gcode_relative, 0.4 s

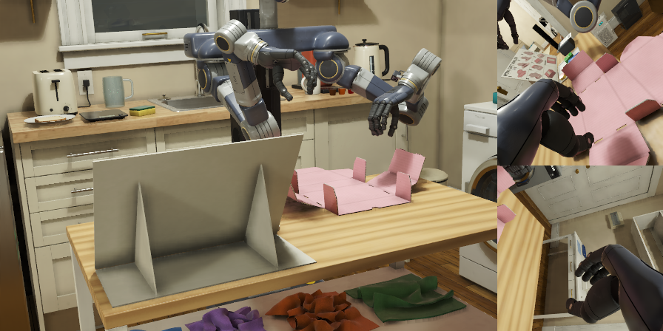R 592 -184 315, 63 1 -78, 33 91 27, 36, tips 15 21 124, 21 72 125, 4 72 125, -12 73 122, -27 75 109. L 476 143 163, 8 -18 -98, 1 98 -18, 36, tips 15 -21 124, 21 -72 126, 4 -73 125, -13 -73 121, -28 -75 109. Base. Camera 1920 -873 494, -90 37 -23, 39 92 -5

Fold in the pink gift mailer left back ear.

T1 G91 G1 X-29.6 Y56.7 Z13.2 A-14.1 B-4.8 C6.8 S36.7
T2 G91 G1 X0.0 Y0.0 Z0.0 A0.0 B0.0 C0.0 S36.9
